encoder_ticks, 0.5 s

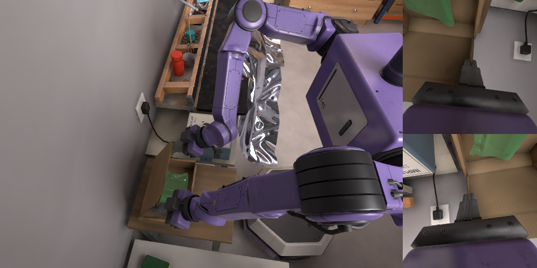R joints 108 7 48 99 -113 -76 142, 587 -28 159, 78 -10 -62, 10 99 -3, 2. L joints 129 8 9 108 -13 36 -24, 622 186 163, 78 -16 -60, 22 98 3, 2. Torso joints 666. Camera 483 394 882, 0 -55 -83, -100 2 -2
3281,2123,2594,3179,759,1184,3664,2,3511,2137,2152,3281,1899,2455,1769,2,666

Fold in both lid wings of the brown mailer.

3097,2037,2563,3141,643,794,4036,3,3327,2085,2125,3304,1705,3006,1711,3,665
